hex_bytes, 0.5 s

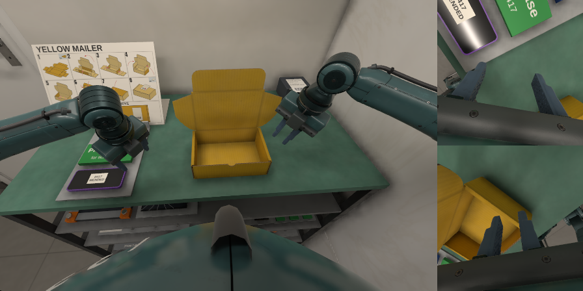R 181 353 360, -22 96 16, 75 27 -60, 24. L -237 384 310, -15 96 25, 56 -12 82, 69. Base. Head 3 47. Camera 1258, 0 74 68, 100 0 0

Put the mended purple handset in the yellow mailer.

89F83779D81C5C0BDAC729DD5BA9279696A63BC4DF800800800800800
